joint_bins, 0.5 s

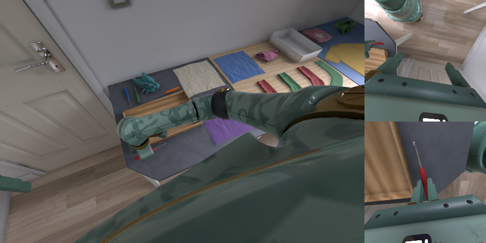R joints 49 14 -83 93 79 -105 22, 352 -15 52, 2 0 -100, -100 3 -2, 12. L joints 85 74 -80 134 126 -113 87, 326 300 301, -1 0 -100, 17 99 0, 110. Torso joints 412. Base. Head -31 59. Camera 100 -35 652, 43 -27 -86, -52 -85 0

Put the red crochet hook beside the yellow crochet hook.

134 171 135 166 143 123 127 17 128 128 128 128 128 128 128 255 128 128 128 128 128 128
